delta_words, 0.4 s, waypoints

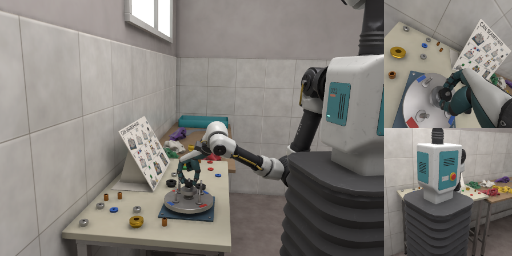R -3 418 1048, 0 100 0, -86 0 52, 31, tips 16 23 124, 24 68 125, 6 70 125, -10 42 56, -22 42 51. Base. Camera 1379, 0 20 98, 100 -2 0

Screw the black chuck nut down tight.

R right 2 up 7 away 2 ccw 48 open 11t499494500i500507500m500505500r500499504l501497504 B500500500
